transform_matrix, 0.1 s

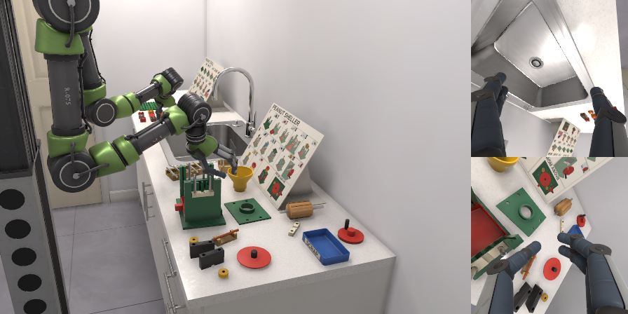R 476 -144 192, 67 -7 -74, 62 -49 61, 26, tips 0 -22 145, 12 21 147, -12 21 147. L 433 519 149, 32 27 -91, -76 65 -7, 126, tips 0 75 145, 12 -74 147, -12 -74 147. Base. Camera 124 -1182 709, 31 86 -39, 94 -33 3
right matrix: 0.405 0.622 0.670 0.476 0.868 -0.493 -0.067 -0.144 0.289 0.609 -0.739 0.192; gripper: 0.026; thumb: 0.000 -0.022 0.145; index: 0.012 0.021 0.147; middle: -0.012 0.021 0.147
left matrix: -0.567 -0.759 0.318 0.433 -0.712 0.647 0.273 0.519 -0.413 -0.072 -0.908 0.149; gripper: 0.126; thumb: 0.000 0.075 0.145; index: 0.012 -0.074 0.147; middle: -0.012 -0.074 0.147
base: 0.000 0.000 0.000

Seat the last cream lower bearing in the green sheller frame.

right matrix: 0.045 0.691 0.721 0.514 0.992 -0.114 0.047 -0.164 0.115 0.714 -0.691 0.178; index: 0.012 0.020 0.147
left matrix: -0.567 -0.760 0.318 0.433 -0.712 0.647 0.274 0.519 -0.414 -0.072 -0.908 0.149
